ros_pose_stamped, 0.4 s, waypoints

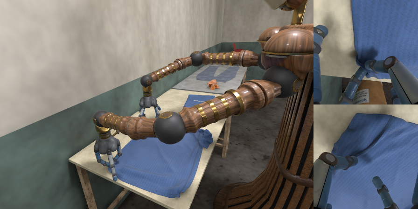R 788 21 904, 0 0 -100, -100 10 0, 56, tips 0 -38 179, 146 0 158, 0 38 179, -146 0 158. L 814 442 828, 0 0 -100, -65 -76 0, 0, tips 0 10 175, 116 0 176, 0 -9 173, -115 0 177. Base. Camera 219 1002 1492, 42 -82 -39, -90 -43 -6
right_pose: {position: {x: 0.7876, y: 0.0209, z: 0.9036}, orientation: {x: 0.672, y: -0.741, z: -0.001, w: 0.000}}
right_gripper: {position: 0.0561}
right_thumb: {thumb_x: 0.0000, thumb_y: -0.0380, thumb_z: 0.1787}
right_index: {index_x: 0.1456, index_y: -0.0001, index_z: 0.1577}
right_middle: {middle_x: -0.0003, middle_y: 0.0377, middle_z: 0.1788}
right_ring: {ring_x: -0.1455, ring_y: -0.0001, ring_z: 0.1579}
left_pose: {position: {x: 0.8142, y: 0.4420, z: 0.8280}, orientation: {x: -0.938, y: 0.346, z: 0.000, w: 0.001}}
left_gripper: {position: 0.0000}
left_thumb: {thumb_x: 0.0000, thumb_y: 0.0104, thumb_z: 0.1749}
left_index: {index_x: 0.1160, index_y: 0.0000, index_z: 0.1765}
left_middle: {middle_x: 0.0001, middle_y: -0.0090, middle_z: 0.1735}
left_ring: {ring_x: -0.1151, ring_y: 0.0001, ring_z: 0.1769}
base: {forward: 0.0000, left: 0.0000, turn_left: 0.000}

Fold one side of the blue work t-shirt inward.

right_pose: {position: {x: 0.7877, y: 0.0212, z: 0.8815}, orientation: {x: 0.672, y: -0.741, z: -0.001, w: 0.000}}
right_gripper: {position: 0.0562}
right_thumb: {thumb_x: 0.0000, thumb_y: -0.0381, thumb_z: 0.1787}
right_index: {index_x: 0.1459, index_y: -0.0001, index_z: 0.1574}
right_middle: {middle_x: -0.0003, middle_y: 0.0378, middle_z: 0.1787}
right_ring: {ring_x: -0.1458, ring_y: -0.0001, ring_z: 0.1576}
left_pose: {position: {x: 0.8140, y: 0.4417, z: 0.8276}, orientation: {x: -0.938, y: 0.345, z: 0.001, w: 0.000}}
left_thumb: {thumb_x: 0.0000, thumb_y: -0.0073, thumb_z: 0.1627}
left_index: {index_x: 0.1159, index_y: 0.0000, index_z: 0.1762}
left_middle: {middle_x: -0.0001, middle_y: 0.0149, middle_z: 0.1551}
left_ring: {ring_x: -0.1160, ring_y: 0.0000, ring_z: 0.1769}
